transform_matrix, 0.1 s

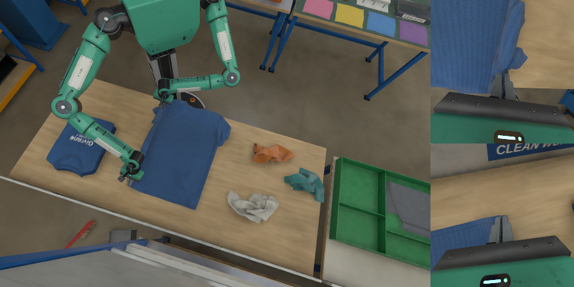R 602 -504 872, 18 -47 -86, -76 -63 18, 3. L 224 -142 888, -14 -15 -98, -69 -70 20, 4. Base. Camera 1006 -286 2123, -30 24 -93, 47 88 8
right matrix: 0.628 -0.756 0.184 0.602 -0.620 -0.629 -0.469 -0.504 0.471 0.180 -0.864 0.872; gripper: 0.003
left matrix: 0.715 -0.685 -0.139 0.224 -0.699 -0.700 -0.145 -0.142 0.002 0.201 -0.980 0.888; gripper: 0.004
base: 0.000 0.000 0.000

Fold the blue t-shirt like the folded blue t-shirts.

right matrix: 0.629 -0.765 0.140 0.613 -0.621 -0.602 -0.502 -0.494 0.468 0.229 -0.853 0.879; gripper: 0.006
left matrix: 0.716 -0.676 -0.174 0.241 -0.698 -0.691 -0.186 -0.124 0.006 0.254 -0.967 0.898; gripper: 0.005
